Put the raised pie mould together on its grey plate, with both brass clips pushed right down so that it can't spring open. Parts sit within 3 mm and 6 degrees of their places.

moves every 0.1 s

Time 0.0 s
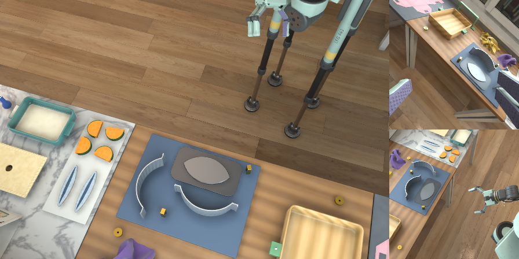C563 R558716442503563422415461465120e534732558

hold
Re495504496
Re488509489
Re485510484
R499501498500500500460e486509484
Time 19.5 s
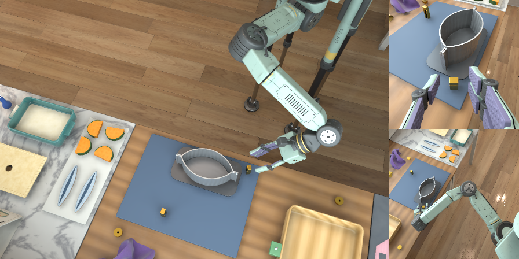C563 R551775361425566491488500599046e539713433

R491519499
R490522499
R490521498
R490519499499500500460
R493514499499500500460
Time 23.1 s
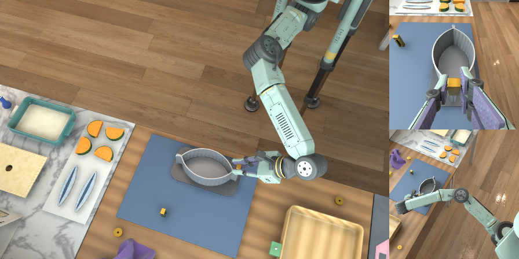C563 R534768353429566525532499595018e550716423

R500510499
R500510500
R500513500e501502499
R500520500e503500498
R500526500
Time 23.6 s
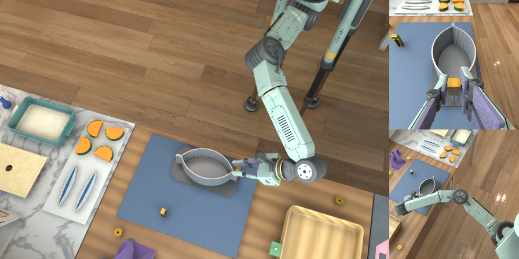C563 R534770353428564525533501594018e552716422

R499530500
R497514500
R501502501500500499509
R500502500
R500501500500500500519
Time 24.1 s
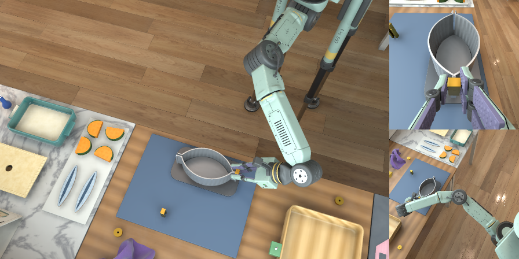C563 R533778353429566526533499594018e551719421

R500499500
hold
hold
hold
hold
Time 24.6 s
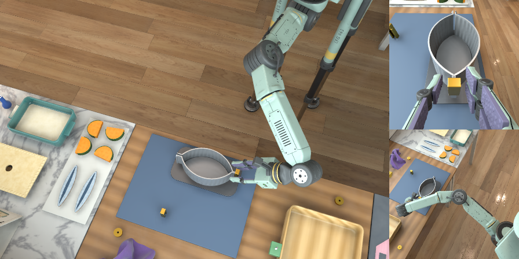C563 R533778353429566525533499594037e551719421

R500491500500500499500
R497482501500500498500
R484479505498500493500
R469482510496500488500
R457486514494500484500
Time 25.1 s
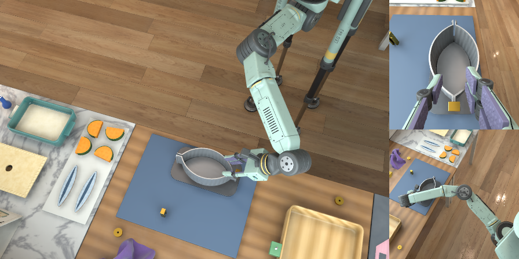C563 R524770355438575522533499595037e545713428

R453491516492500480500
R452494517492500478500
R450496518492500476500
R452499516492500477500
R453501516492500479500
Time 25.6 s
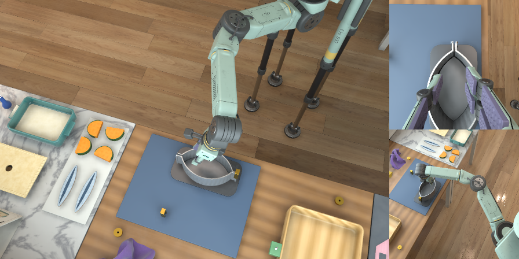C563 R501767364471595511532499595037e527714447

R458503514493500483500
R464505512495500487500
R472506510497500491500
R480505507498500495500
R488503504
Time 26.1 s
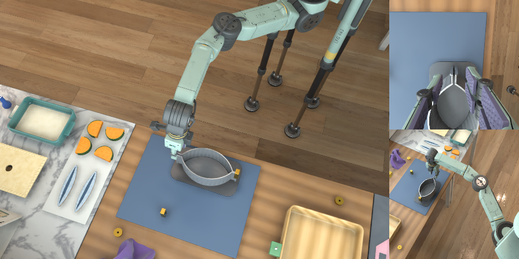C563 R483769370493600503532500595037e522720451

hold
hold
hold
R499507500
R499515500
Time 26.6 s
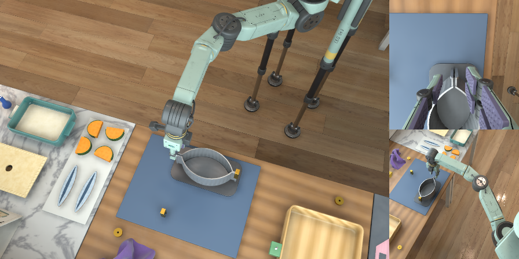C563 R482772370493600502532500595037e522721451

R498522500
R498523501500500500473
R498518500
R499513500
R500507500
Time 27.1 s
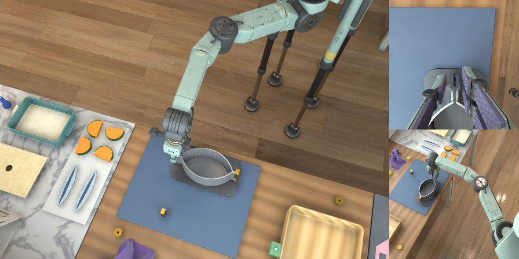C563 R482781370493600502532500595021e520726452

hold
hold
hold
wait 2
R500500500500500500521
hold
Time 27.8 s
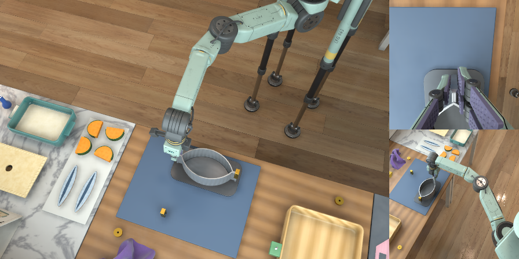C563 R481781370493600502532500595014e520726452

hold
hold
hold
hold
R501494499500500500510
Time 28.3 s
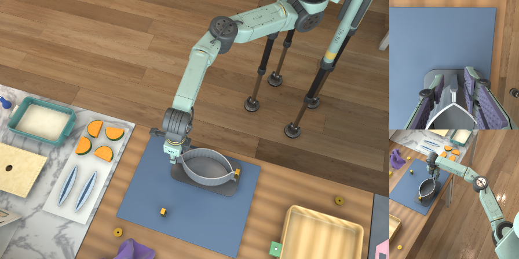C563 R481781370493600502532500595032e520726452

R501484499500499500500
R501475498501493504500
R500472496502485509500
R499476490502478513500
R496486483502476514500
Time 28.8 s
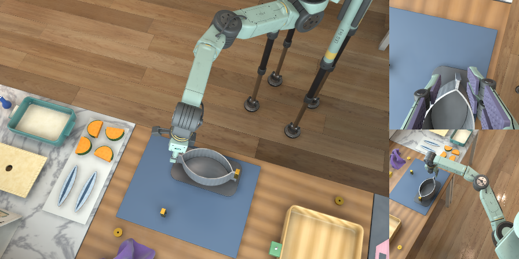C563 R481769367479598501508501600042e522719452

R495494478501476515500
R495498478499476515500
R496499479497476514500
R495499479496475514500
R496500480494476513500
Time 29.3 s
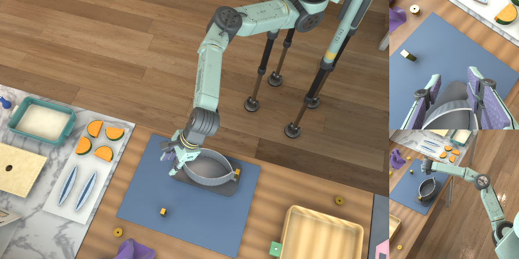C563 R479768356458590486467500594042e522716454

R496500480493476513500
R496499480492475513500
R496499479491475512500
R497500479490476510500
R497500478488476509500
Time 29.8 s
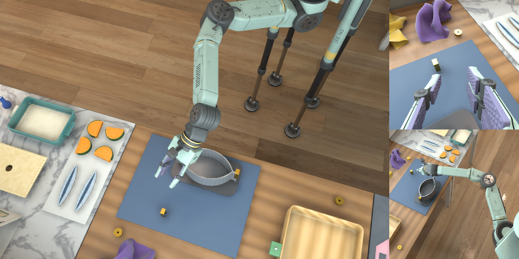C563 R477768344454573449426499567042e516719464

R496502477487476508500
R496504476487476508500
R497507475488477506500
R497508477489481504500
R497505484492488503500
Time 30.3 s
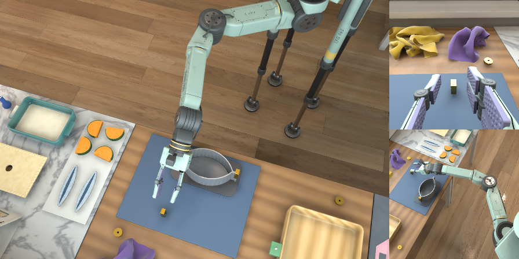C563 R475771331472555421406500533042e512732468

R498503493496495501500
hold
R500500500
hold
R499503498
R498509496
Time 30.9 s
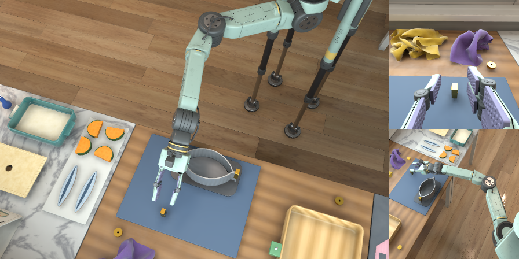C563 R475771330474553420405500531042e512736467

R498516493
R496520491499500500500
R497521491
R497520491
R497517493500501500460
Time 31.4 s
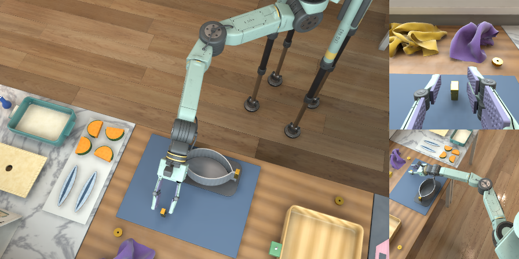C563 R474780326474553419405500530042e514742462

R498513495500501500460
R498508497500500500460
hold
hold
R501500500
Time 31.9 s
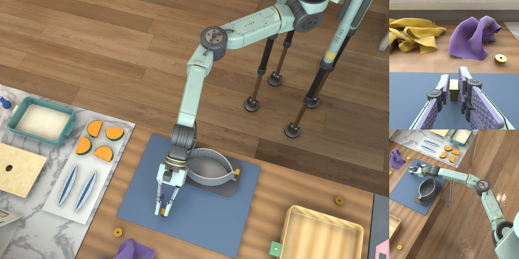C563 R473785324474553419405501531014e515745460

hold
hold
hold
R500490500
R500479500
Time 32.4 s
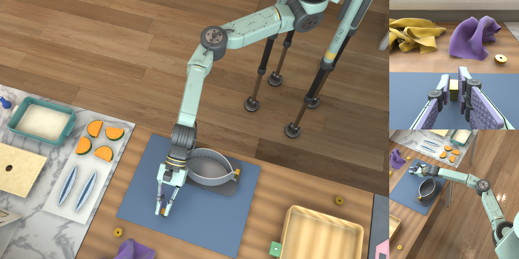C563 R473784324474553419405500531013e515744460

R500472500
R500474500
R500484500
R500495500
hold
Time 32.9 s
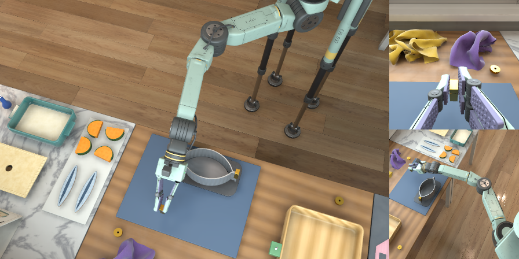C563 R473774324474553419405501531013e515739460

hold
R503496511
R505492524
R507488537500500501500
R510488543
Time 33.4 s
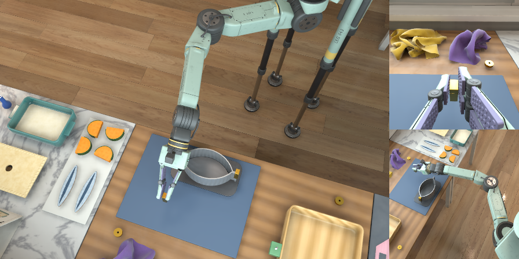C563 R475770335473552419405500531013e511735470

R511486548e491482550
R512485550e495481552
R512486550
R511488546501500500500
R509491540
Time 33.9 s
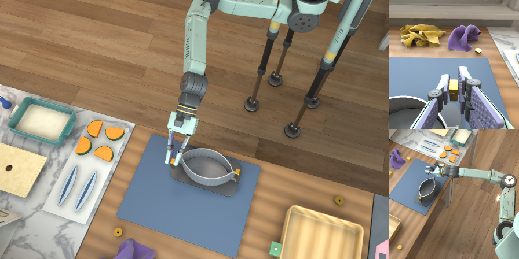C563 R481763361472553420405499532013e509727498

R508494534
R506500525
R504504517
R502504508
hold
